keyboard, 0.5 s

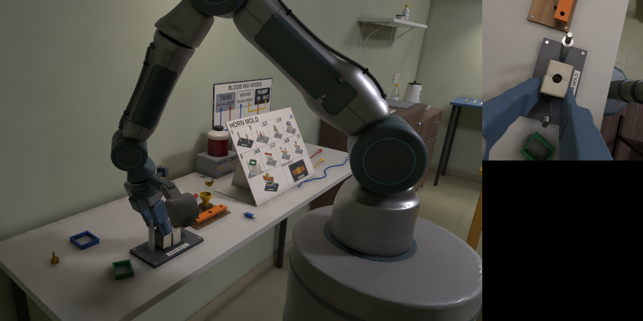R -172 472 808, 22 93 28, 78 1 -62, 31. Base. Camera 542, 2 33 94, 100 -5 0

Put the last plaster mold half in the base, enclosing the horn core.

> r3 x8
